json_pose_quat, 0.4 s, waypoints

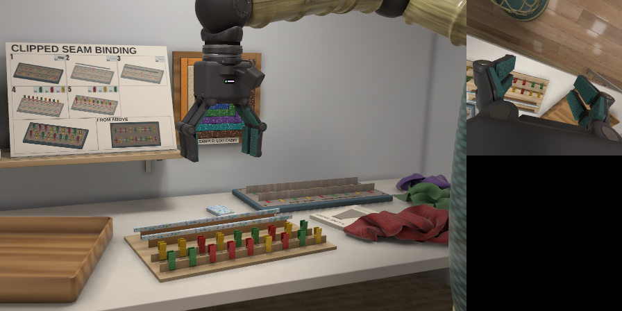R 426 338 1049, 0 0 -100, 3 100 0, 98. Base. Camera -306 699 1200, 87 -46 -19, -46 -89 2
{"arm": {"position": [0.426, 0.338, 1.049], "rotation": [0.000, 0.014, 1.000, 0.000], "gripper": 0.098}, "base": [0.000, 0.000, 0.000]}

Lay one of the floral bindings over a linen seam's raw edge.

{"arm": {"position": [0.516, 0.298, 1.028], "rotation": [-0.002, 0.169, 0.986, 0.000], "gripper": 0.084}}
